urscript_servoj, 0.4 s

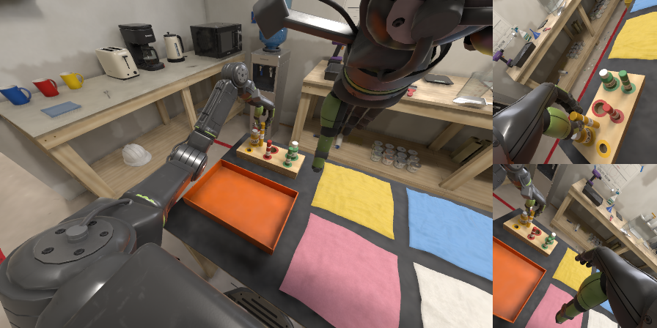R joints 127 13 -79 107 -87 101 -85, 360 34 343, 0 0 -100, 100 0 0, 96, tips 15 -12 123, 21 106 124, 4 106 125, -13 107 122, -28 104 102. L joints 62 26 -15 72 49 -95 -21, 623 266 166, 1 1 -100, -83 56 0, 10, tips 15 -33 125, 24 -58 125, 6 -58 127, -10 -43 56, -22 -42 50. Torso joints 368. Base. Head 30 45. Camera 94 42 520, 62 35 -71, 49 -87 0
servoj([2.2133, 0.2253, -1.3772, 1.8738, -1.5161, 1.7564, -1.4875]) # right
rq_move(0) # right
set_thumb([0.015, -0.012, 0.123]) # right
set_index([0.021, 0.106, 0.124]) # right
set_middle([0.004, 0.106, 0.125]) # right
set_ring([-0.013, 0.107, 0.122]) # right
set_little([-0.028, 0.104, 0.102]) # right
servoj([1.0856, 0.4457, -0.2616, 1.2628, 0.8511, -1.6570, -0.3708]) # left
rq_move(228) # left
set_thumb([0.015, -0.033, 0.125]) # left
set_index([0.024, -0.058, 0.125]) # left
set_middle([0.006, -0.058, 0.127]) # left
set_ring([-0.010, -0.043, 0.056]) # left
set_little([-0.022, -0.042, 0.050]) # left
set_torso([0.368])
set_base([0.000, 0.000, 0.0000])
set_head([0.5152, 0.7826])

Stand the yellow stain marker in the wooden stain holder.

servoj([1.0638, 0.5248, -0.2095, 1.2293, 1.0302, -1.7412, -0.6431]) # left
rq_move(255) # left
set_thumb([0.015, -0.045, 0.122]) # left
set_index([0.023, -0.053, 0.124]) # left
set_middle([0.005, -0.051, 0.123]) # left
set_little([-0.021, -0.042, 0.051]) # left
set_base([0.000, 0.000, 0.0002])
